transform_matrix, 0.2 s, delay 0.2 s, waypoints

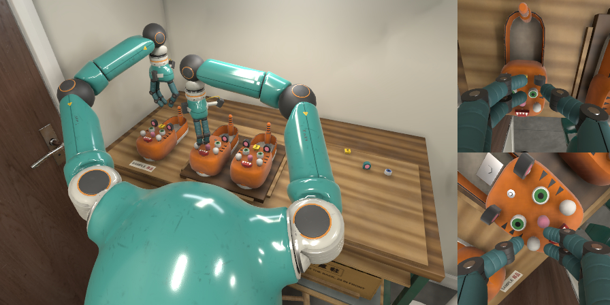R 436 116 145, 0 0 -100, -85 -52 0, 23, tips 0 -21 145, 12 20 146, -12 20 146. L 566 284 187, 0 0 -100, -19 -98 0, 16, tips 0 17 146, 12 -16 147, -12 -16 146. Base. Camera -271 -163 678, 76 20 -62, 23 -97 -3
right matrix: 0.521 -0.853 0.000 0.436 -0.853 -0.521 -0.002 0.116 0.001 0.001 -1.000 0.145; gripper: 0.023; thumb: 0.000 -0.021 0.145; index: 0.012 0.020 0.146; middle: -0.012 0.020 0.146
left matrix: 0.982 -0.187 -0.002 0.566 -0.187 -0.982 0.005 0.284 -0.003 -0.004 -1.000 0.187; gripper: 0.016; thumb: 0.000 0.017 0.146; index: 0.012 -0.016 0.147; middle: -0.012 -0.016 0.146
base: 0.000 0.000 0.000

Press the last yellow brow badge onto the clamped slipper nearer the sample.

right matrix: 0.022 -1.000 0.001 0.462 -1.000 -0.022 0.000 0.043 0.000 -0.001 -1.000 0.156; gripper: 0.028; thumb: 0.000 -0.023 0.145; index: 0.012 0.022 0.146; middle: -0.012 0.021 0.146
left matrix: 0.981 -0.195 -0.004 0.566 -0.195 -0.981 0.001 0.283 -0.004 0.000 -1.000 0.187; gripper: 0.015
